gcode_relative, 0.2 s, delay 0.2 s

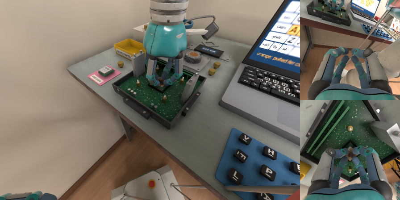R 347 -136 883, 0 0 -100, -49 87 0, 17, tips 0 -14 122, 17 0 122, 0 17 122, -16 0 122. L 169 99 872, 19 -95 -26, -33 -31 89, 13, tips 0 14 123, 13 0 124, 0 -13 124, -13 0 123. Base. Head -21 50. Camera 148 -28 1065, 60 -23 -77, -36 -93 0

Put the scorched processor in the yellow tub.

T1 G91 G1 X1.3 Y-0.1 Z18.8 A0.0 B0.1 C-0.5 S2.5
T2 G91 G1 X0.0 Y0.0 Z0.0 A0.0 B0.0 C0.0 S13.2
